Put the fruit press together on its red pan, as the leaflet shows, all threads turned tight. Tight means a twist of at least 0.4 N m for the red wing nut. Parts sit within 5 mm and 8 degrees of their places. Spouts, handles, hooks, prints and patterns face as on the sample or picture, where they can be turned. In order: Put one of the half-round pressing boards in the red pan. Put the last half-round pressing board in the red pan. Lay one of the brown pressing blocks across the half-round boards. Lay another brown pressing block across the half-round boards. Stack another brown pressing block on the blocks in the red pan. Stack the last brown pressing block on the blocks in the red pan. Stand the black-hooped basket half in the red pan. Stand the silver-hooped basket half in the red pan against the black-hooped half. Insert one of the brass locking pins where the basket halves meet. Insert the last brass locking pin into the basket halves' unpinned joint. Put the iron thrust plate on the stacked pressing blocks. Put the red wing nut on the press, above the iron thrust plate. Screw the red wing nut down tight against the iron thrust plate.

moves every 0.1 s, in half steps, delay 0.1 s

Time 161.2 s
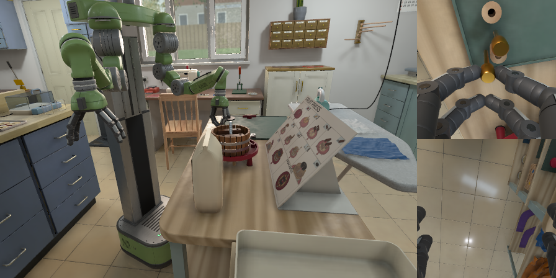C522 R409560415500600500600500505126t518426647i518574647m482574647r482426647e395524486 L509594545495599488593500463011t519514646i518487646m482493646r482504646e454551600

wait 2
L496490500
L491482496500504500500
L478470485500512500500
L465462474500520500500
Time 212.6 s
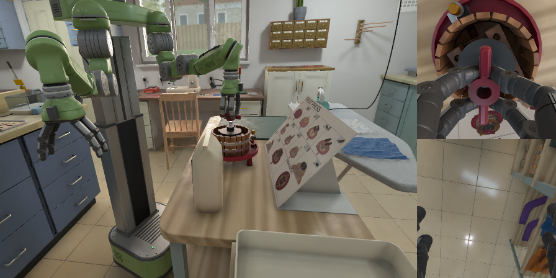C522 R405560390500600500600500505126t518426647i518574647m482574647r482426647e391525462 L519564480499600501545500589004t519508645i518488647m482487646r482508646e472516540

hold
hold
L499498507r500459469
hold
L499498507
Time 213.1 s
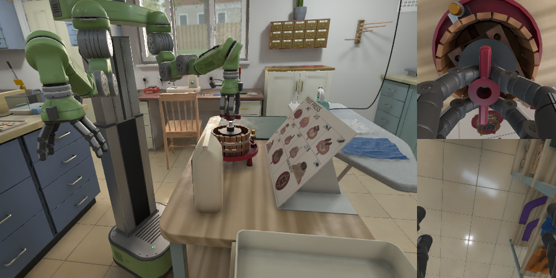C522 R405560390500600500600500505126t518426647i518574647m482574647r482426647e391525461 L519564480499600501545500589004t519508645i518488647m482487646r482508646e472516540

hold
hold
hold
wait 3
L499502503
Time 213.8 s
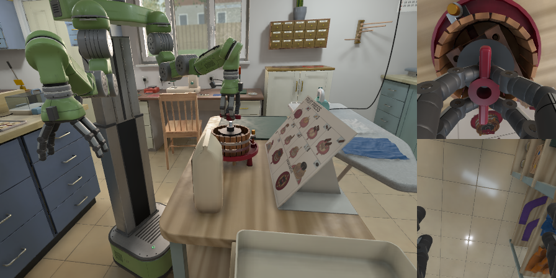C522 R405560390500600500600500505126t518426647i518574647m482574647r482426647e391525461 L519564481499600501545500589004t519508645i518488647m482487646r482508646e472516540

L499506503497502499500
L499508503
L500508504
L500506504
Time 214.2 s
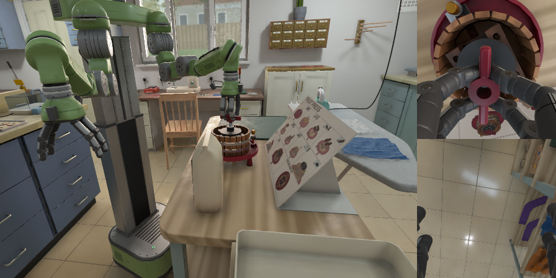C522 R405560390500600500600500505126t518426647i518574647m482574647r482426647e391525462 L519566480500600500546501589004t519508645i518488647m482487646r482508646e472517540

L497504504
L497502504
L497500502i501546465m501540472r501460470
L497500502
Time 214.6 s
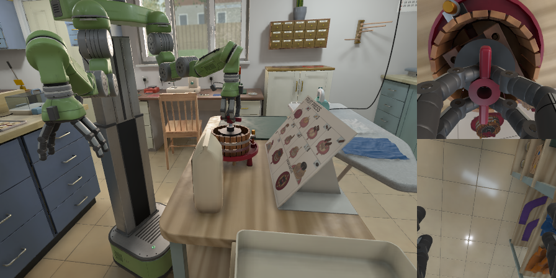C522 R405560390500600500600500505126t518426647i518574647m482574647r482426647e391525461 L520567481499600499546501589004t519508645i518488647m482488646r482508646e472518541

L497500502500502500500
L497500502500514500500
L497500502500532500500
L497500502499558498500
L497500502499580498500
